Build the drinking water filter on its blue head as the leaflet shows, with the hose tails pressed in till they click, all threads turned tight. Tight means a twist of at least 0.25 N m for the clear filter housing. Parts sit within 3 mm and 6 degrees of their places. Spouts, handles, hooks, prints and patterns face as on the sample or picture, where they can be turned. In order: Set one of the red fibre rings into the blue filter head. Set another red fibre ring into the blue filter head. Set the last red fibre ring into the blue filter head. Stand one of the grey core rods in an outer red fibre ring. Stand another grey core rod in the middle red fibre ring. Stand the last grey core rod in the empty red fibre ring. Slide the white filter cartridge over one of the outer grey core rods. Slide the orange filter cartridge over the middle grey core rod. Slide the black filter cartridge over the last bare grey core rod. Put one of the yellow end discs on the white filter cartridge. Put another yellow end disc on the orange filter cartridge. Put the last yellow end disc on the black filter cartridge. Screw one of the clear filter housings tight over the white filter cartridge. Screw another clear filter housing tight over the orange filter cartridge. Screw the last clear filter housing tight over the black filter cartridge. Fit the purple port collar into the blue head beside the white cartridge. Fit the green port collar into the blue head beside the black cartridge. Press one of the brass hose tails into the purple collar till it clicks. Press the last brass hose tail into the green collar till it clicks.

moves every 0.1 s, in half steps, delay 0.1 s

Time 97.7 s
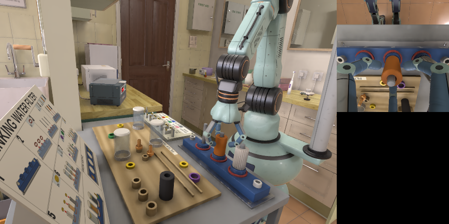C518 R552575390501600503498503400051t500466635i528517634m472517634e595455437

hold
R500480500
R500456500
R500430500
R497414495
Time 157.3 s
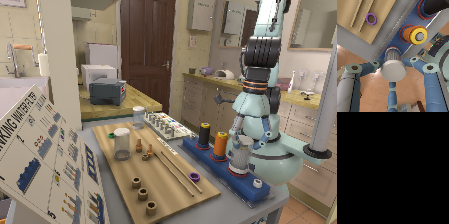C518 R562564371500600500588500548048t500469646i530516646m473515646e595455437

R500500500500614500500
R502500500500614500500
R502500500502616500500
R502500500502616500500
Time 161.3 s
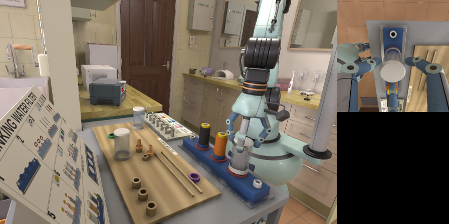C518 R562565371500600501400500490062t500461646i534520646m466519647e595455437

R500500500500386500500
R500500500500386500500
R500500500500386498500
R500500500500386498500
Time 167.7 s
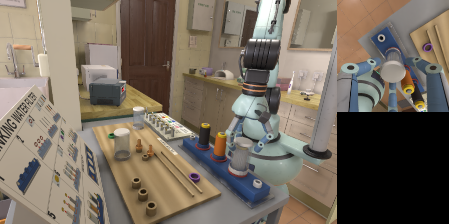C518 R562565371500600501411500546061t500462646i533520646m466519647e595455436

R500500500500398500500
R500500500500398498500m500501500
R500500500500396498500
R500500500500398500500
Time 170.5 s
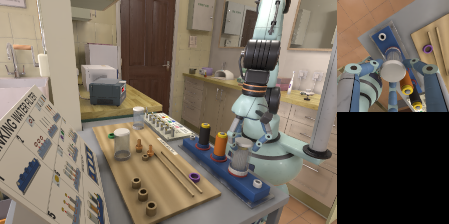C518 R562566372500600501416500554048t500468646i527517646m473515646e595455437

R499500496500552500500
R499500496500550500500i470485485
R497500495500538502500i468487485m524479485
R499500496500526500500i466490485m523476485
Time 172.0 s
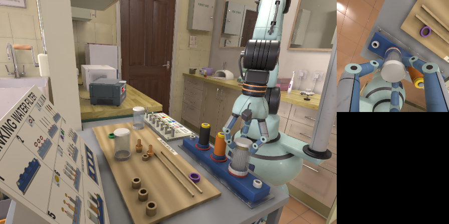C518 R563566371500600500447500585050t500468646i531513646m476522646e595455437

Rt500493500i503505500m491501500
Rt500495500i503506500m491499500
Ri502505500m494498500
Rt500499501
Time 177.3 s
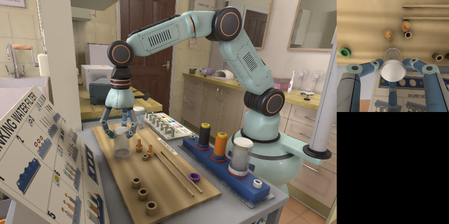C518 R468570393500600500501500400048t500469646i528517646m472516646e547481420

R516410500500448500500
R533406498500436498500
R549410499500430498500
R567422497500428500500
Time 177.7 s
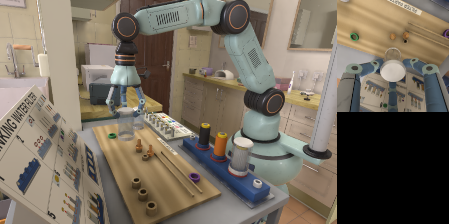C518 R473551393500600500540500408048t500469646i528517646m472516646e553475422

R581438497500430500500
R591454496500434498500
R597466497500438498500
R602478496500444498500
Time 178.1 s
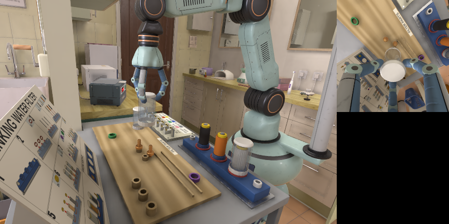C518 R491538393500600500580500440048t500469646i528517646m472516646e569464426

R605486496500448498500
R605494496500456498500
R603500496500462498500i469483484m530484485
R603502496500466498500
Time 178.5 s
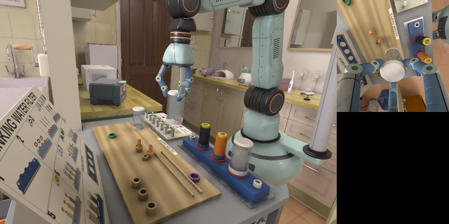C518 R514536392500600500596501473048t500469646i528517646m472516646e588457432

R603502496500464498500
R603504496500460498500
R602508496498456498500
R589510496498452498500
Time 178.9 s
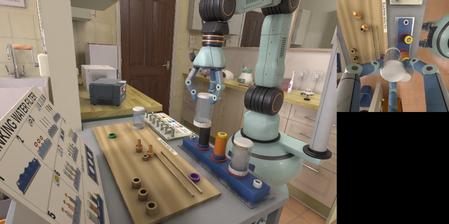C518 R537537391499600500600501503048t500469646i527517646m472516646e603454442

R573512496500450498500
R551516497500448498500
R529518498500452498500
R512510498500472498500i469482483m531485484
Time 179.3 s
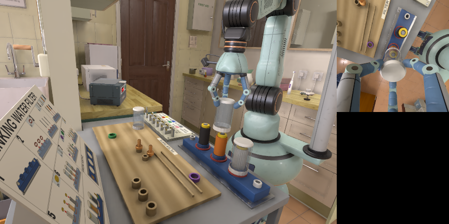C518 R551540390500600500592500540048t500469646i527517646m472516646e609454451

hold
hold
hold
R496510499
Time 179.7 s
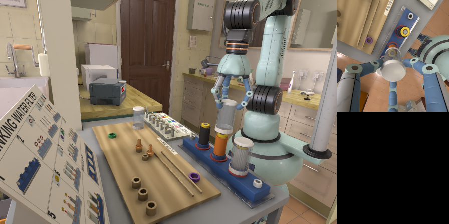C518 R552541390500600500588500547048t500469646i528517646m472517646e609454452

R494522501498500498500
R496526501
R498526500i469483484
R500530500
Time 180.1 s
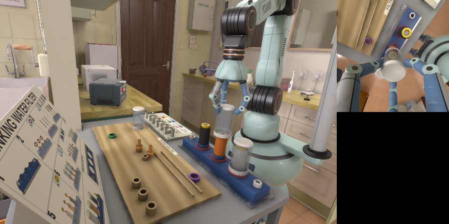C518 R551545390501600500588499547048t500469646i528517646m472517646e608454450

R500538500
R500550500
R500554500500500500500
R500546500
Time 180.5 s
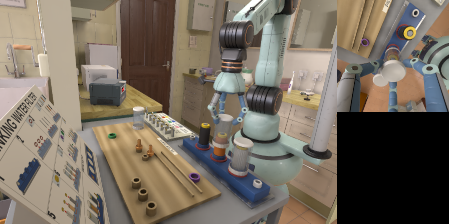C518 R551553390501600500588499547048t500469646i528517646m472517646e606454447

R500534500
R500516500
R500504500
hold
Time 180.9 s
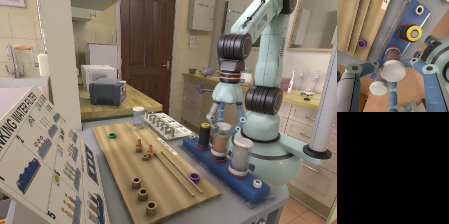C518 R551561390502600500588499547048t500469646i528517646m472517646e603454444

hold
R500502500
R500506500
R500510500
R500510500
R500510500
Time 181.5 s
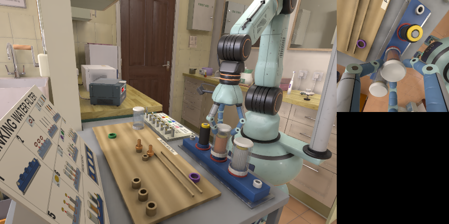C518 R551562390502600500588499547048t500469646i528517646m472517646e602454444

R500512500
R500500500t500521491i468483483m530486485
hold
hold
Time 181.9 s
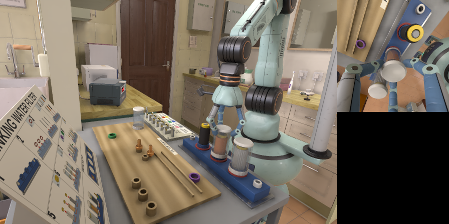C518 R552563390502600500588499547048t500470646i528518646m472517646e602454444

hold
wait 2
R498500498500548500500
R500500498502594500500
R500500498502610500500t500521492i468484483m531485484
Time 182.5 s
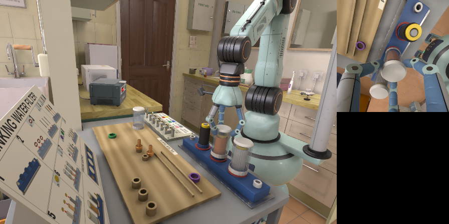C518 R552563390502600500594499534048t500470646i528518646m473518646e602454443

R500500498502614500500
R500500498502614500500
R500500498502614500500
R500500498502616500500
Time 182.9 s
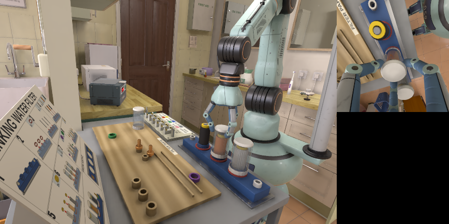C518 R552563390501600500588499453048t500469646i529517646m474518646e602454444

R501500496502614500500i466486483m529484485
R501500496502614498500
R501500496502614498500
R501500496502614500500i465486482
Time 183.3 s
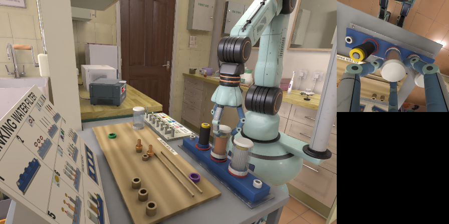C518 R552563390501600500532500405048t500469646i529517646m473517645e602454443

R501500496502614500500
R499500496502616500500
R499500496502616500500t500523491m530487486
R499500496502614500500
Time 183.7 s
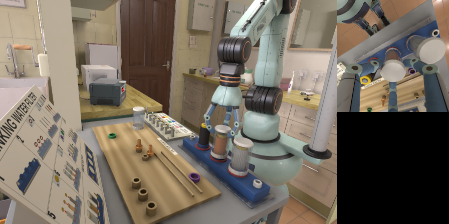C518 R552563390502600500440501420048t500468646i527517646m473516646e602454443

R499500496502612500500
R499500496502612500500
R498500498500614500500i468485483
R498500498500614500500
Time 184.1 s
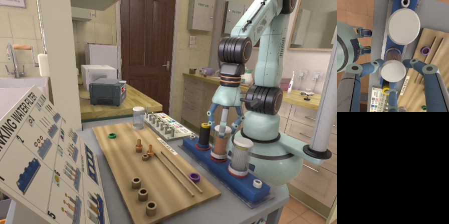C518 R552563390501600500400502492048t500469646i527518646m472516646e602454443

R498500498502614500500
R498500498502616498500
R498500498502614500500
R498500498502616500500
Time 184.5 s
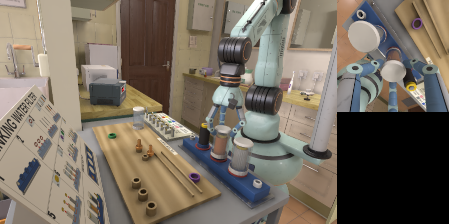C518 R552563390502600500429501570048t500469646i527518646m472516646e602454443

R500500500502614500500
R500500500502612500500i469484484m532487485
R500502500502608500500t500517494i475488489m524489490
R500502500502580500500t500506499i491496498m509496498
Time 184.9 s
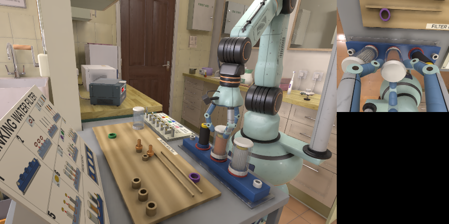C518 R552563390502600500507500600048t500470646i527518646m472517646e602454443

R500500500502550500500t500499500i500501500m499500500
R502500500500524500500t500497500i502501500m497501500
R502502500t500495500i503502500m496502500
Rt500493500i505502500m494502500
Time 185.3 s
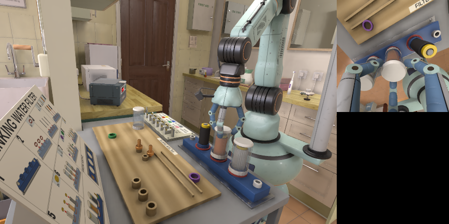C518 R552563390501600500547499588052t500468647i529519647m471518647e602454444

Ri505501500m497501500
Rt500497500i503500500
R500500500500492500500i501499500
R500500500500452500500
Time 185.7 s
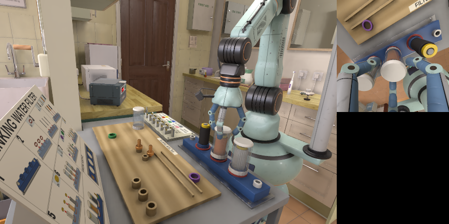C518 R552564390501600500548500588063t500461647i534521647m466520647e602454444

R500500500498410500500
R500500500498390500500
R500500500498386500500
R500500500498386500500
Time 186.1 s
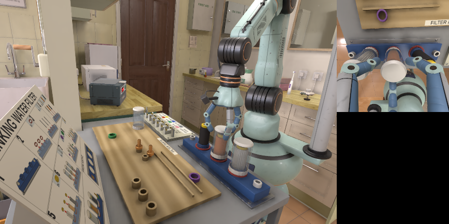C518 R552564390501600500494500600063t500461647i534520647m466520647e602454443

R498500500498384500500
R500500500498386500500
R500500500498386500500
R500500500498386500500
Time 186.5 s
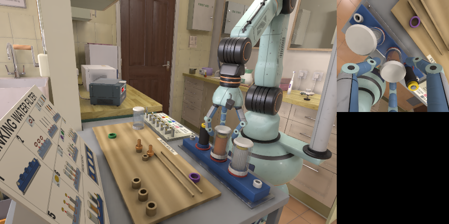C518 R552564390501600500420501560063t500461647i534520647m466520647e602454443

R500500500498384498500
R500500500498384498500
R498500500496384499500
R500500500496386499500
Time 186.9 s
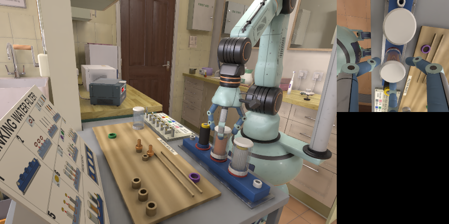C518 R552564390502600500402502478063t500461647i534520647m466520647e602454443

R500500500498386500500
R500500500498386500500
R500500500498384500500
R500500500498384500500
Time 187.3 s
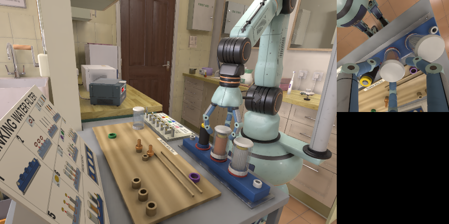C518 R552564390502600500453501412063t500461647i534520647m466520647e602454443

R500500500498386500500
R500500500498386500500
R500500500498386500500
R500500500496384499500
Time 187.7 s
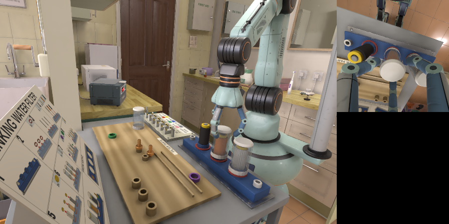C518 R552564390502600500536499407063t500461647i534520647m466520647e602454443

R500500500496386499500
R500500500498384500500
R500500500498384502500t500505500i496497500m504498500
R500500500498386500500
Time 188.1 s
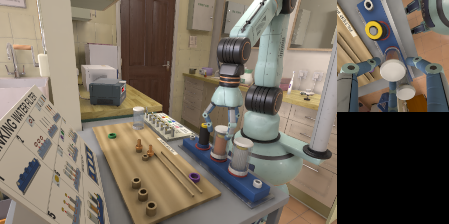C518 R552564390502600500595498468063t500461647i534520647m466520647e602454443

R500500500498390500500t500505500i496497500m504497500
R500500500498416500500t500505500i496498500m504497500
R500500500498448500500t500505500i499500500m504497500
R500500500498478500500t500501500m504498500
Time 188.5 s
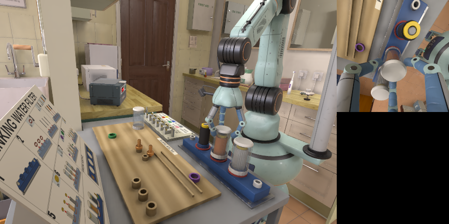C518 R552564390502600500590498543053t500466647i531518647m470517647e602454443

R500500500500494500500t500505498i494495498m506497498
Rt500515495i481488493m517491493
Rt500523490i472482486m527485486
R500500500500508500500t500525490i470481485m529484485
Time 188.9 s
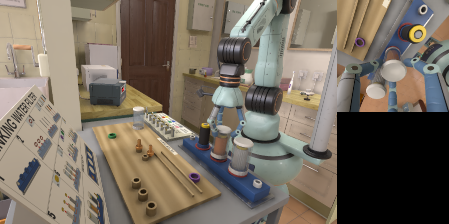C518 R552564390502600500586498552050t500468647i529518646m472516646e602454443

R500500500500548500500
R500498500502590500500
R500498500502612500500
R500500500502614500500
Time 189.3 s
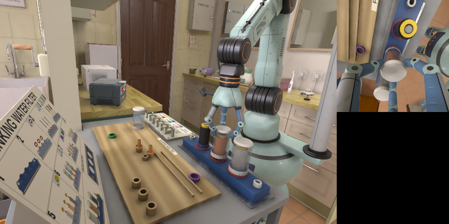C518 R552564390502600500598498519048t500469646i529517646m473516646e602454443

R502500500502614500500
R502498500502616500500
R502498500502616498500
R502500500502616498500
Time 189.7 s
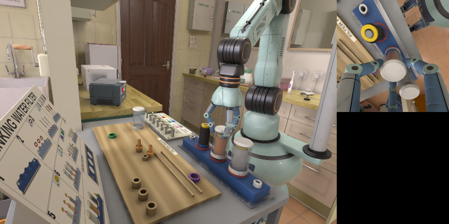C518 R552564390501600500578499438048t500468646i529517646m473515646e602454443

R502500498504614501500
R502498498504614501500
R502498498502614498500
R502500498502614498500
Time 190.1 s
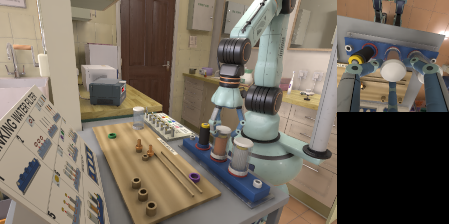C518 R552564390501600500503500400048t500468647i529517646m473515646e602454443

R502500498502616500500
R503498496502614500500
R501498496502614500500
R501500496502614498500
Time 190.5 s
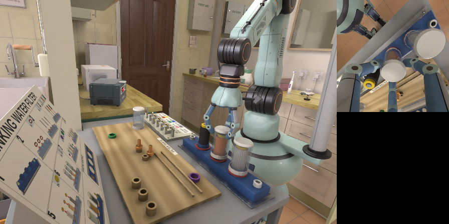C518 R552564390501600500426501433048t500468647i528517646m473514646e602454443

R501500496502614498500
R501498496502614500500
R501498496502614500500t500525489i473482485m529486486
R499500496502614500500
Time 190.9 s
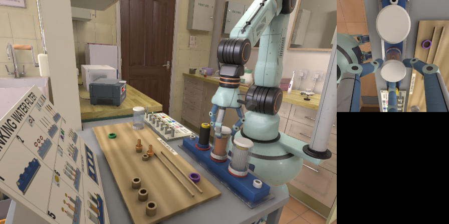C518 R552564390502600500401502513048t500468647i528517646m472514646e602454443

R499500496502614500500
R499498496502614500500
R498498498502616500500
R496500497502614500500
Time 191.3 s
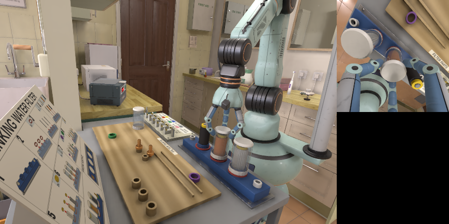C518 R552564390501600500445501583048t500468646i528517646m473515646e602454443

R496498497502616500500
R498498500500608500500t500519493i479485490m522489490
R498500500500582500500t500506498i492494498m508496498
R498498500500552500500t500499500i501500500m499500500
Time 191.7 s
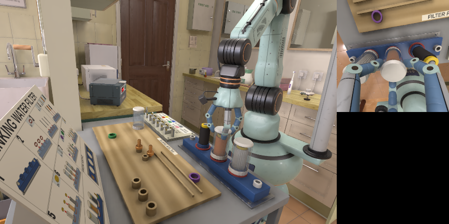C518 R552564390502600500526500597048t500469646i528517646m473515646e602454443

R498498500500526500500t500497500i502501500m497501500
R498500500t500495500i504502500m496502500
Rt500494500i505502500m495503500
Ri503501500m496503500
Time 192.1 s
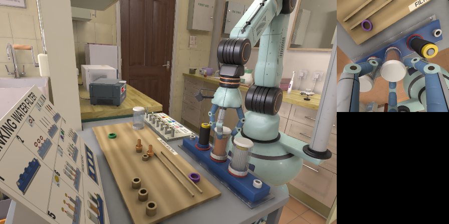C518 R552564390502600500549499587054t500466647i530518646m470517647e602454443

R500500500500492500500t500498500m498502500
R500500500500452500500
R500500500498408500500
R500500500498390500500
